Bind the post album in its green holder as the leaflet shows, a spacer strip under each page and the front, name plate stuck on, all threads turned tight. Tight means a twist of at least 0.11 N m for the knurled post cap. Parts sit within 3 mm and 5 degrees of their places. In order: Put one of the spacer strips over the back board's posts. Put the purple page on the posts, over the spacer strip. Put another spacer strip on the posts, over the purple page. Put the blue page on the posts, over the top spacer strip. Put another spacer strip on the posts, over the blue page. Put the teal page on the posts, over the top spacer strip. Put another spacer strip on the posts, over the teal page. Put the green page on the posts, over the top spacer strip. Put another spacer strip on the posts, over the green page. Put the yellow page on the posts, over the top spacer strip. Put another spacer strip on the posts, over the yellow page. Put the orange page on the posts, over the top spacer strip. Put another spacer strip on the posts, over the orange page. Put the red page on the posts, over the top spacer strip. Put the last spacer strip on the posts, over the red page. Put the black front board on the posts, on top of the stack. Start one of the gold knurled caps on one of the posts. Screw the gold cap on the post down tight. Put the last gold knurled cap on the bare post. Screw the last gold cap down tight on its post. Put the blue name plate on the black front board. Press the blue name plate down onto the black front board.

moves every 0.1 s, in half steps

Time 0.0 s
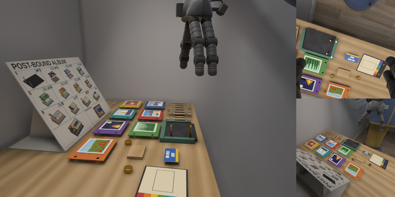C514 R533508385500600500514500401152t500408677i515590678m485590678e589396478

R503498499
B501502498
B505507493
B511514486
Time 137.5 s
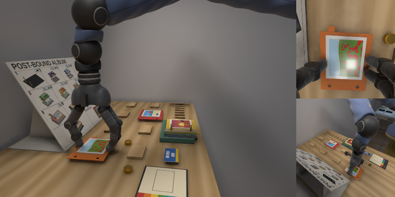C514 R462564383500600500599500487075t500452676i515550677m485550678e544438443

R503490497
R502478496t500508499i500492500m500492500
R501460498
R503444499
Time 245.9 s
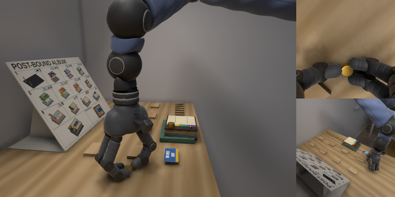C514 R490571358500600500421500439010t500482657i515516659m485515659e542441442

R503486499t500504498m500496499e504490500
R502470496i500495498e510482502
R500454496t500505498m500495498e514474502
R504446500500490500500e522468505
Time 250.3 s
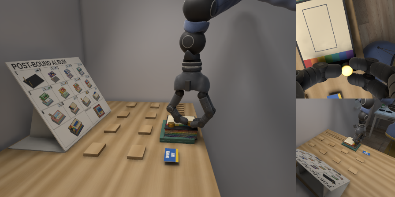C514 R536558403501600500591499458010t500482658i515515660m485514660e606430473

R501502498
R501502498
hold
hold
R499500497499518502500e509504504
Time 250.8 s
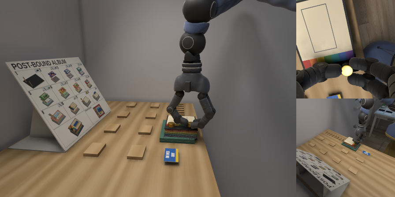C514 R536559403501600500591499458010t500482658i515515660m485515660e606431473

R501500498499538502500
R501500498500564500500
R501500498503586499500e506508507
R503500499503596499500
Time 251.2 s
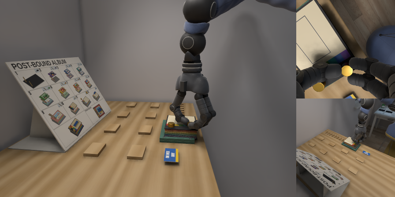C514 R536559404501600500564499423010t500482658i515515659m485515659e606431474

R503500499502596501500e509508504
R503500499502598501500
R503500499502598501500e506508505
R503500497500600500500
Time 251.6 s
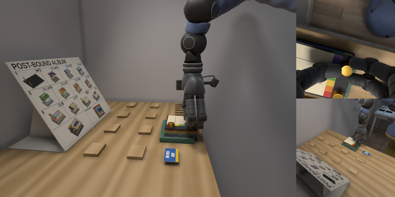C514 R536559404500600500498500400010t500482658i515515659m485515659e607432474

R503500497501600498500e505508504
R503500497501598498500
R502500496503598499500e504506506
R504500495502598501500
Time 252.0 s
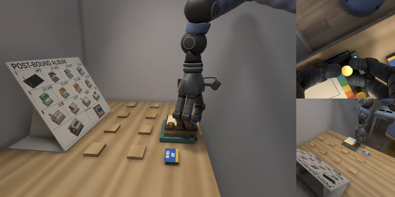C514 R537559404500600500432500426010t500482658i515515659m485515659e608433474

R502500495503598499500e502504505
R502500495501598498500
R502500495501598498500e503506503
R502500495502598501500
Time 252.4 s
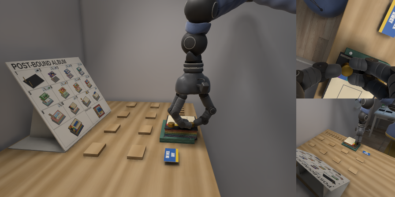C514 R537559403500600500400500490010t500482659i515515659m485515659e607434475

R502500495503592499500e501506503
R502498496501562498500
R502500496500524500500
R502500496
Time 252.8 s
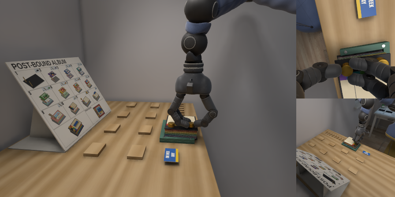C514 R537559403500600500406500535010t500482659i515515659m485515659e607434475

hold
Rt500504498i500496498m500496498
Rt500501499i500498499m500498499
Rt500499500i500501500m500501500
Rt500498500i500502500m500502500
Rt500497500i500504500m500504500
Rt500497500
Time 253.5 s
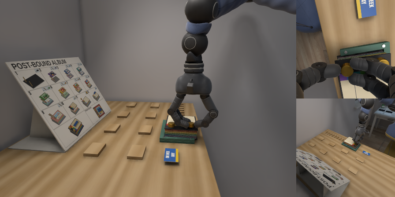C514 R537559403500600500406500535014t500480659i515517659m485516659e607434475

Rt500498500
Rm500502500
R501496498500498500500i500501500
R501494498500484500500
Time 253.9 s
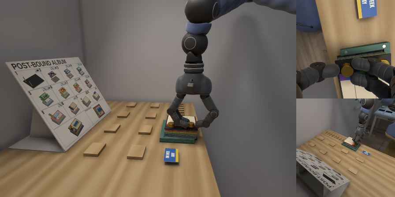C514 R537559403500600500406500533019t500478659i515519660m485519659e607434475

R501492498500468500500e504498500
R501494498500442500500e504496500
R501496498500418500500
R500498500500404500500e507504503
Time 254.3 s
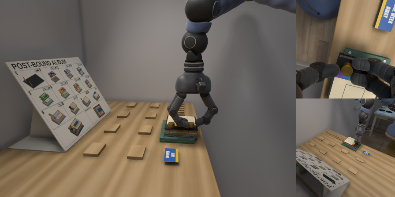C514 R537558403500600500400500494019t500478659i515520660m485520660e607433474

R500498500500402500500
R500496500500404500500e504498500
R501496498498404499500
R499498497498404499500e505502502
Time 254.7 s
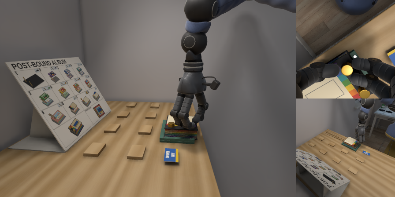C514 R537558403501600500436500423019t500478659i515520660m485520660e608432474

R498498499500404500500
R498498499499402502500e504500500
R499498497499404502500
R499496497500404500500e504500502
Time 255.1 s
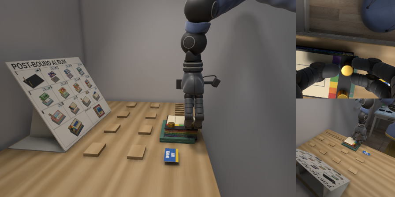C514 R537558404500600500502500400019t500478659i515520660m485520660e608432474

R497496497500402500500
R497496497500404500500e502500501
R497498497500404500500
R498498495499404502500e505500502
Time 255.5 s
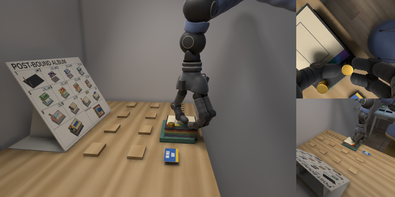C514 R536558404501600500568500427019t500478659i515520660m485520660e606431473

R500498496497404501500
R500496496500404500500e504498502
R500498496500402500500
R501498494500402500500e502498501
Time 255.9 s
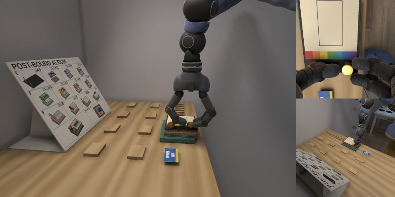C514 R536558403500600500599500490019t500478658i515520660m485520660e606430473

R502498495498404499500
R502498496500404500500e503498499
R502498496500404500500
R502498495500402500500e504498502
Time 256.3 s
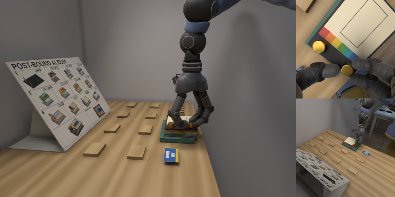C514 R536558403501600500582499558019t500478659i515520660m485520660e606429472

R502498495498402499500
R502498496497402501500e510500502
R502498496499404502500
R503496497499404502500
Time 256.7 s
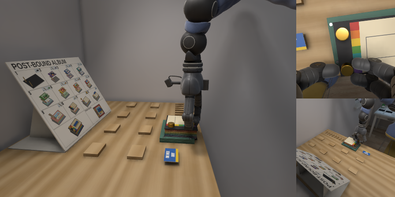C514 R536558402500600500523500597019t500478659i515520660m485520660e606428472

R503496497500404500500e505502502
R503496497500404500500
R502496496500402500500e506498501
R503498497498408499500
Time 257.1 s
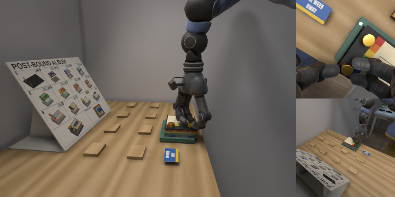C514 R537558402500600500461500592019t500478659i515520660m485520660e606428472

R503502499498430499500e505504502
R503504499500454500500
R501502498500476500500
hold
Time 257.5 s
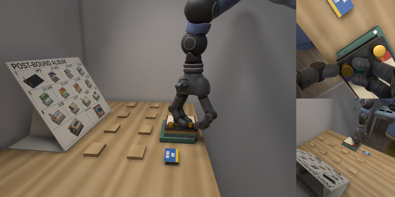C514 R537559403501600500429501571019t500478659i515520660m485520660e606428472

hold
Rt500501500
Rt500506500i500496500m500496500
R502496496
Ri500496501m500496501
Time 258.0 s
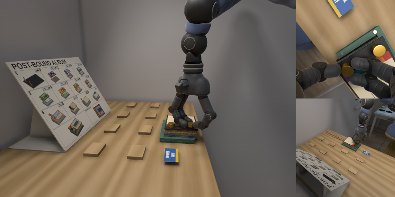C514 R537559403501600500429501570015t500481659i515518660m485518660e606428472

Rt500498500i500499501m500500501
Rt500501498i500499499m500499499
Rt500503497i500497498m500497498
Rt500506496i500496497m500496497
Rt500505498m500496498
R502498496502510501500t500505498i500496498m500496498
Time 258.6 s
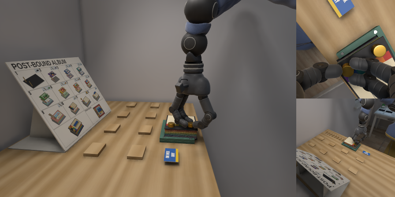C514 R537559402501600500430501571010t500483657i515516659m485516659e606428472

R502498496502528501500
R499498497500552500500i500496499m500496499e505506504
R499498497500576500500
R499498497502590501500e505508504
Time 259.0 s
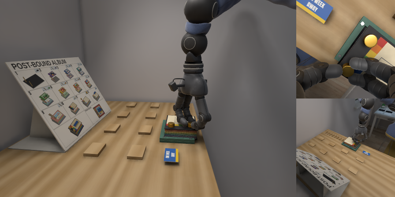C514 R537559402500600500467500594010t500484657i515516659m485516659e606428472

R499500497502594501500
R499498497500596500500e504508502
R499498497500596500500
R499498497503594499500e502506505
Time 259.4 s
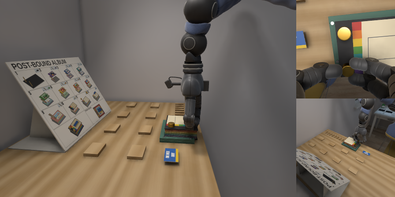C514 R536559402500600500536500593009t500484657i515516659m485516660e606429472

R499498497503596499500
R498498499502596501500e505508504
R500498500500594500500
R500498500500594500500e505508502
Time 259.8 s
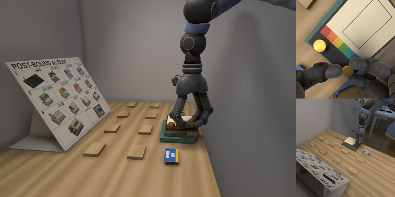C514 R536559403501600500588500547009t500484657i515516660m485516660e606430473

R500498500502594501500
R501498498502594501500e506510505
R501498498500596500500
R502498501501596498500e505504502
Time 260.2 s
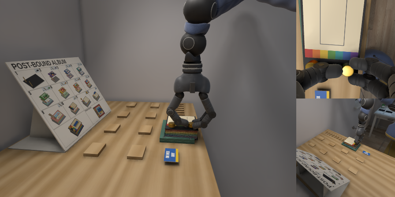C514 R536559403500600500599500487009t500484657i515516660m485515660e606431473

R502498501503596499500
R501498498503594499500
R503498499500596500500e509510504
R503498499500596500500
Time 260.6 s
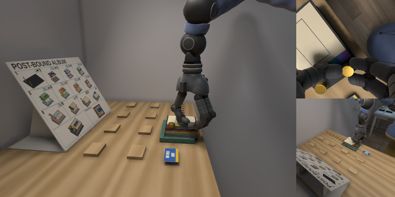C514 R536559404500600500560500420009t500484657i515516660m485515660e607431474

R502498496502594501500
R502498496503594499500e504508506
R502498496501596498500
R502498496500596500500e509506504
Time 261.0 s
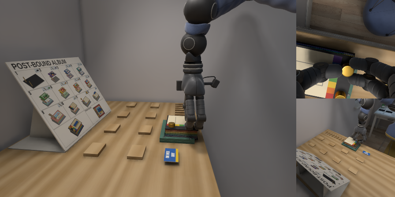C514 R537559404501600500494500400009t500483657i515515660m485515659e607433474

R502498496502594501500
R502498495503594499500
R501498494501596498500e501506503
R501498494500596500500
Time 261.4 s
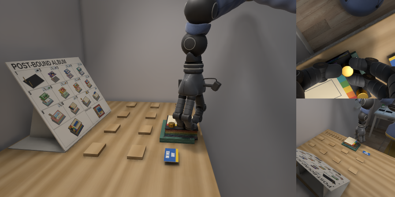C514 R537559404501600500430500428009t500483658i515515660m485515659e607433474

R501498494502596501500e506506505
R502498495502594501500
R501498494501594498500e503506503
R501498494501596498500
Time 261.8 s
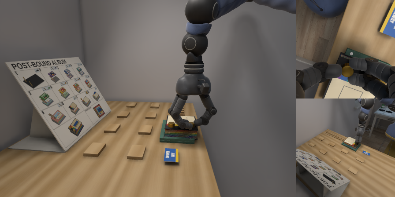C514 R537559403501600500400501491009t500483658i515515659m485515659e607434475

R500498496502596501500e503506503
R500498496502576501500
R500498496500540500500
R502498496
